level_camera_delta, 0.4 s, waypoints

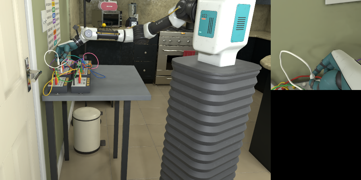R -413 339 1360, -18 76 -62, -96 0 28, 0, tips 15 36 124, 16 59 126, 7 44 65, -10 42 58, -22 41 52. Base. Camera 1338, 2 34 94, 100 -6 0

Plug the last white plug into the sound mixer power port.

R500526500500500500499t500507498i501493498m500500500r500500500l500500500 B500500500
